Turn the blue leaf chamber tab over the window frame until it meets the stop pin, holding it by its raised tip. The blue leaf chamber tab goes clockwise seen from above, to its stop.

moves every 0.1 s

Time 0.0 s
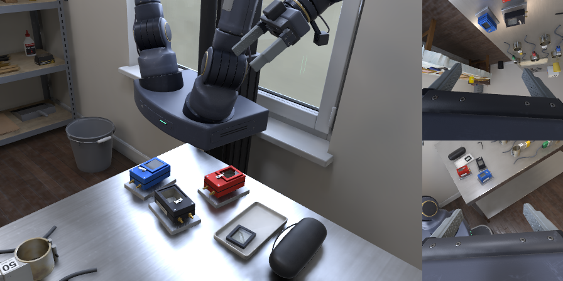C529 R425545512530567432406508467110e438510624 L521558439429567479524494403110e531505521

L500500501500500500460
L493503500499503496460
R500499501 L482509499498507490460
L471514498497510486500
L467516497496511483460
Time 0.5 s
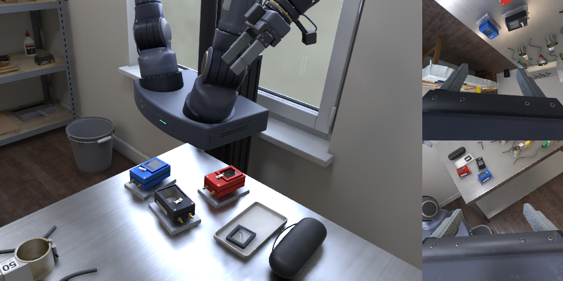C529 R425545512530567432406508467110e438510624 L512562438438576484512489401080e531505523

L466517497495512482460
L466518497495513481460
L467519496496513482460
L467519496496513482473
L467520496496513482500
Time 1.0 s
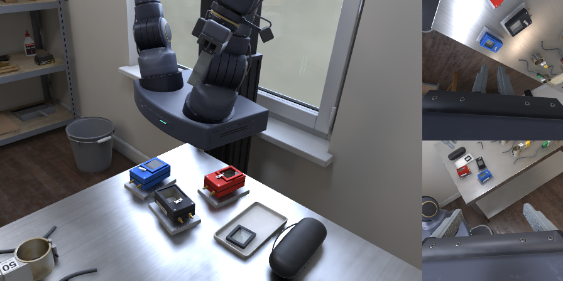C529 R425545512530567432406508467110e438510624 L496572437460591488486481403017e532505520

L469520496495512482500
L469521495496512482500
L470522494496513482500
L471523494496513482500
L472525494495513482500
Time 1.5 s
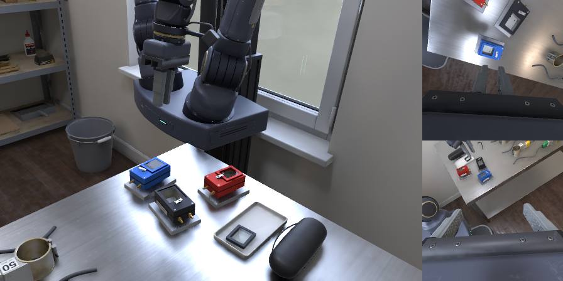C529 R425545512530567432406508467110e438510624 L478585434492599485455484412017e534506502

L474526494495513482500
L477527493495513482500
L480530492495513482500
L484533491495513482500
L491532493496511484500
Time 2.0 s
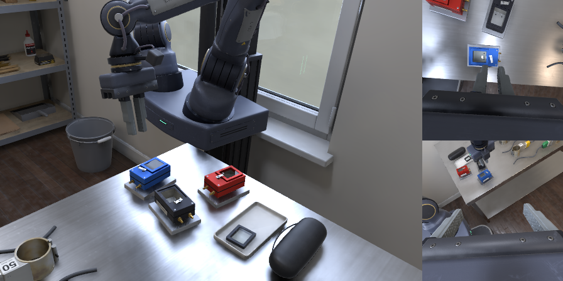C529 R425545512530567432406508467110e438510624 L467601430519595475432495427017e527517470

L497526495496509487500
L502518497497506491500
L502507499499503496500
R501500501
L500499501
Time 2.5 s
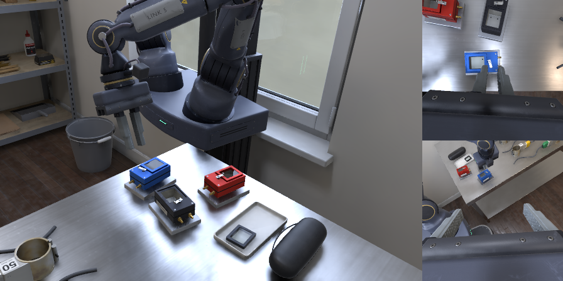C529 R425545512530567432406508467110e438510624 L467607429527592471427500432017e521521462

hold
L502505500e502504495
L504514499
L505521498500501500500
L505522498
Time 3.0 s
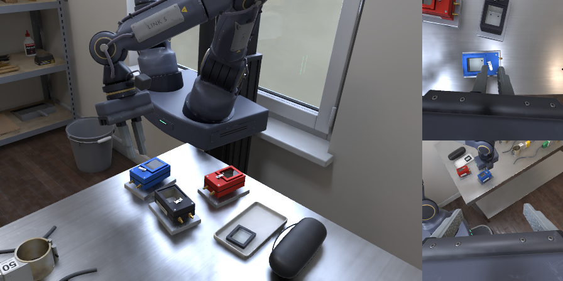C529 R425545512530567432406508467110e438510624 L468613428527592471426500432017e521523459

L504518498
L502513499
L502508500
L501504500
L501502500
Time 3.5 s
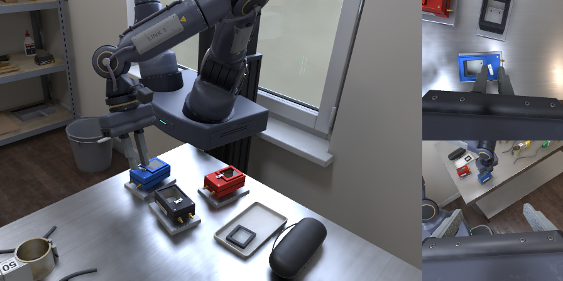C529 R425545512530567432406508467110e438510624 L469619427527592471426500433017e520526457

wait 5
L501498502
hold
hold
hold
L500500500500500500489
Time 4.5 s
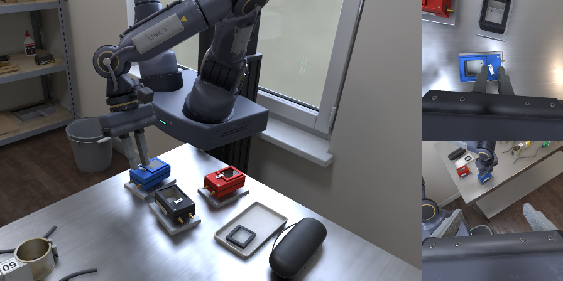C529 R425545512530567432406508467110e438510624 L469619427527592471426500433017e520525457

hold
L500500501
hold
hold
hold
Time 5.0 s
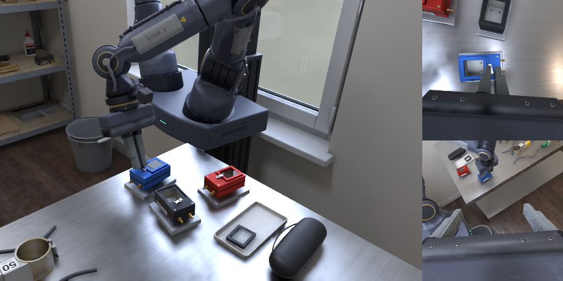C529 R425545512530567432406508467110e438510624 L469619427527592471426500433006e520526457

hold
L501500501500500500497
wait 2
L501500501500501500505
L501500501500506500500
L501500502500511500500
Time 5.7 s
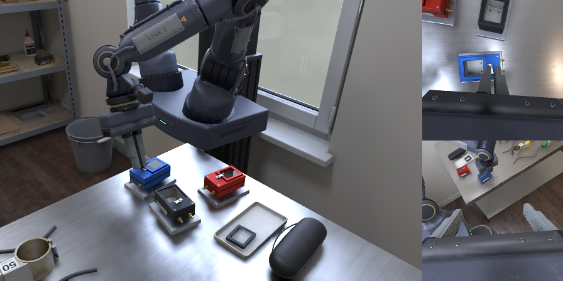C529 R425545512530567432406508467110e438510624 L469619427527592470425500434005e520525457

L502500502500514500500
L502500502500517500500
L503500503500518500500e511496507
L503500503500518500500
L503500502500518499500
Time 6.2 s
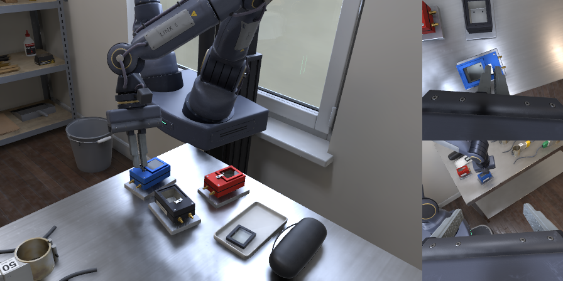C529 R425545512530567432406508467110e438510624 L469619428515592463408499461006e525522461

L503500502500518499500
L503500502500518499500
L503500502500519499500
L503500501500519499500
L504500501501518500500
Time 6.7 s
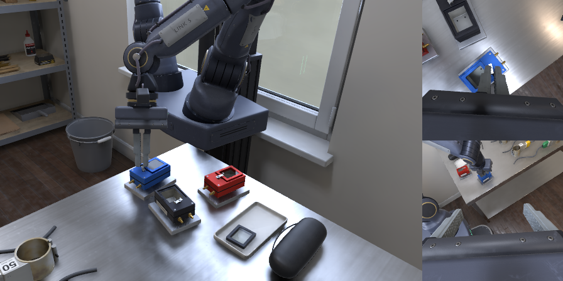C529 R425545512530567432406508467110e438510624 L470619428502591460400500494006e530519467

L504500501501518500500
L504500501500518499500
L504500500499518499500
L504500500499518500500
L504500500500518500500e508497509
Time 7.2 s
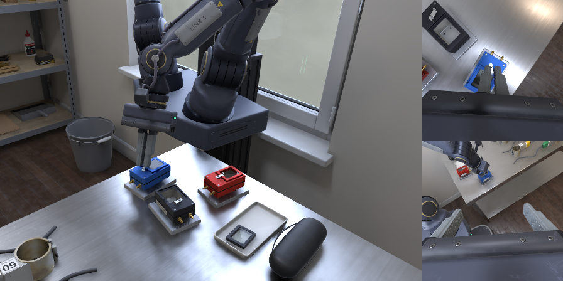C529 R425545512530567432406508467110e438510624 L471619429489592461404499527006e534516474

L504500499500518499500e508499507
L504500499500518499500
L503500499499518499500
L503500499499518500500
L503500499500518500500
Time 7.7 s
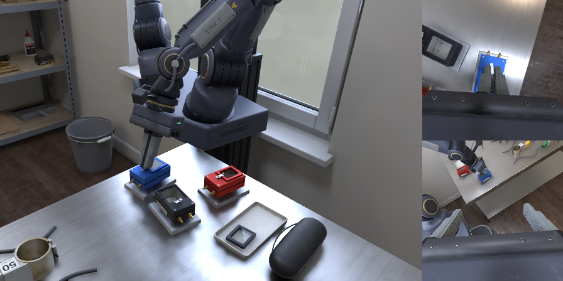C529 R425545512530567432406508467110e438510624 L472619429477592467418500557006e537515477

L503500499500515500500
L502500499500511499500
L502500499499506499500
hold
hold
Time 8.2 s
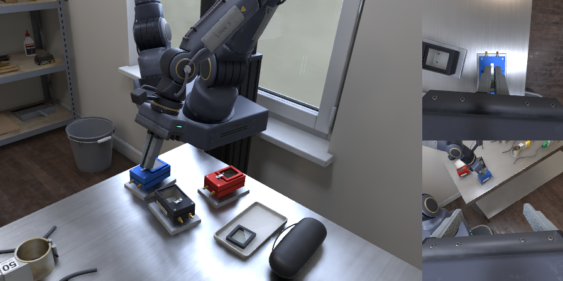C529 R425545512530567432406508467110e438510624 L472619428472592471429500570006e539515478

L501500499500500500500
L501500499500500500529
hold
hold
hold
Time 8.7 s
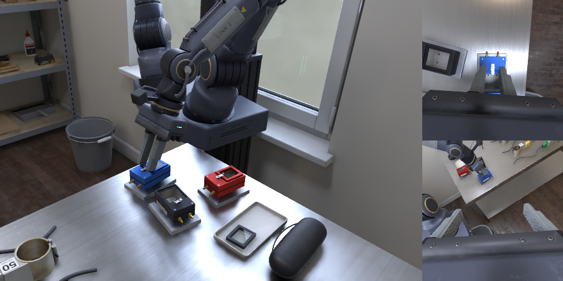C529 R425545512530567432406508467110e438511624 L472619428472592472429500570022e539515477

hold
hold
L500498501
L501492502
L503484503
L506472504498498498500
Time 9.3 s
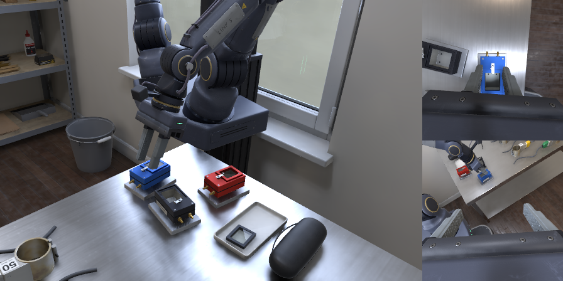C529 R425545511530567432406508467110e437511624 L473616428472592471429500570035e539513481

L508464505497496495500
L508458507496495494500
L506460506496496494500
L505466505496497496500
L505476504497497497500
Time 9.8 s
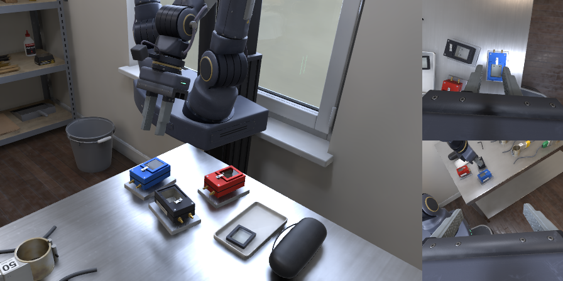C529 R425545512530567432406508467110e437510624 L476597431482591463425511565035e524504508

L503488502
hold
L501500500
hold
hold
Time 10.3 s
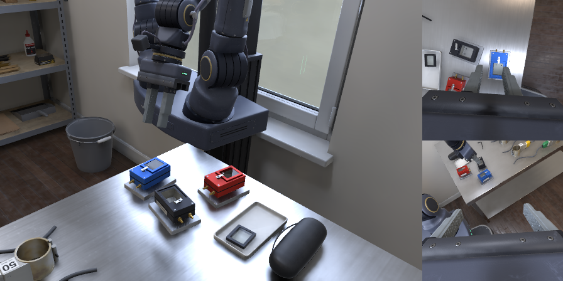C529 R425545512530567432406508467110e438511624 L477594431484591462424513563035e523504512

hold
hold
hold
hold
hold
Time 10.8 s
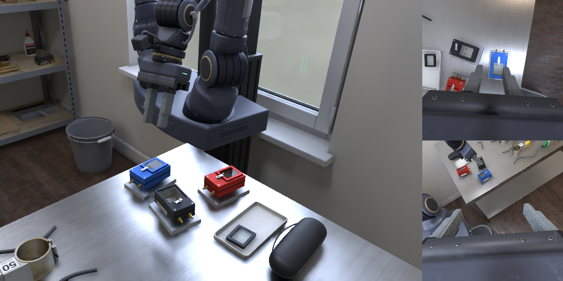C529 R425545512530567432406508467110e438511624 L477594431484591462424513563035e523504512

hold
hold
hold
hold
hold
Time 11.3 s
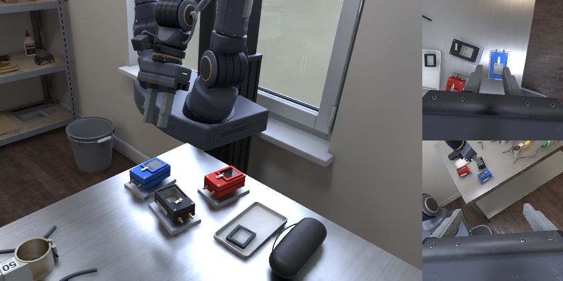C529 R425545512530567432406508467110e438511624 L477594431484591462424513563035e523504512

done
